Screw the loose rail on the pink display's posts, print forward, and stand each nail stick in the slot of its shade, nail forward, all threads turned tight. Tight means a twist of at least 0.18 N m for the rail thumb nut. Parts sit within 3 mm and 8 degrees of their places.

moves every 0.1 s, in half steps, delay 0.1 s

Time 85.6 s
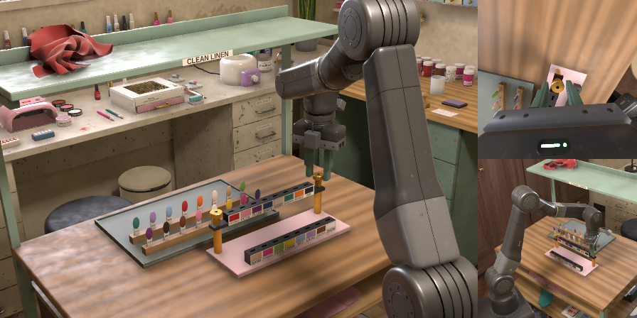C523 R542654573500600500590500456034e555551493

R501498497500390500500
R499500498500390500500
R499498498500390500500
R499498498500390500500
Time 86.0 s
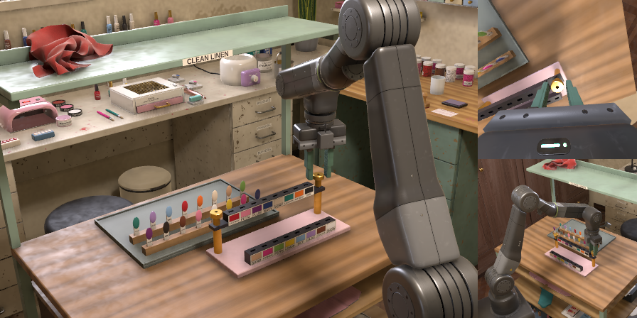C523 R542654573500600500593500536034e555551492

R501498497502390499500
R502500499502390499500
R501498497500390500500
R501498497500390500500
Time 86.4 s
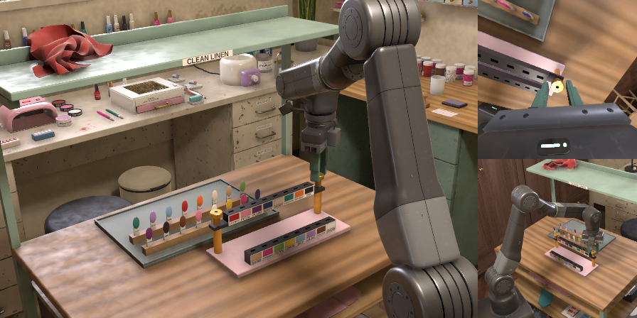C523 R543654573500600500536500593034e555551492

R499498498500390500500
R499498498501390497500
R499500498502388499500
R501498497500388500500
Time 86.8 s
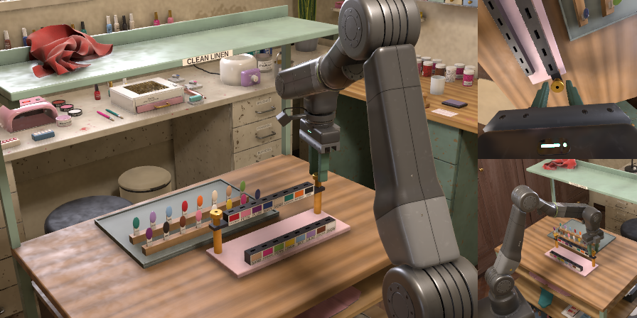C523 R542654573500600500455500589034e555551492

R502498499500390500500
R502500499500390500500
R501500497500390500500
R499498498502398499500
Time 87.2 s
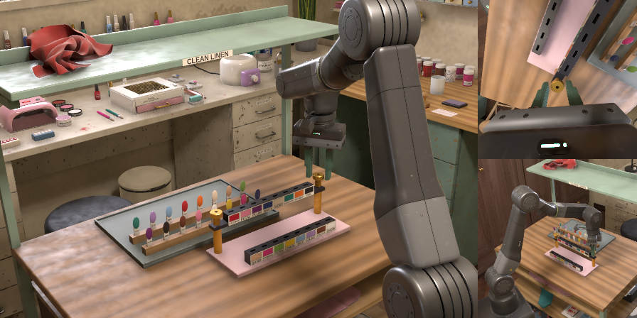C523 R543654573500600500403500526034e555551493

R499498498502436499500
R501498497500478500500
hold
R499498498500500500482
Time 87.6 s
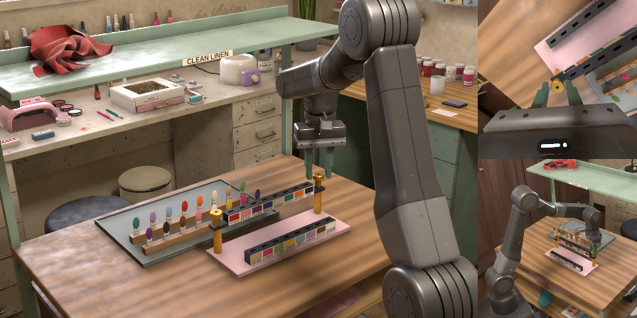C523 R543654573500600500401500487034e555551492

R499498498
hold
hold
R501500497500508500500
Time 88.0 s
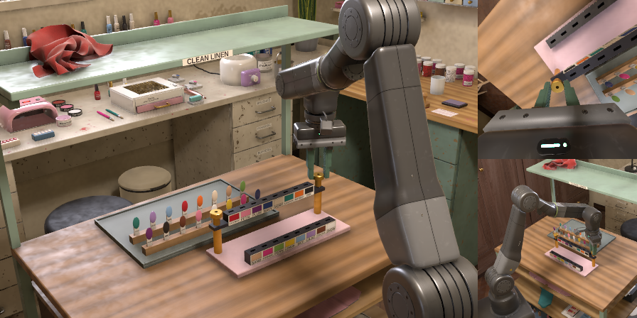C523 R542654573500600500401500487026e555551492

R501500497500546500500
R501500497500588500500
R499500498500606500500
R501500497500610500500
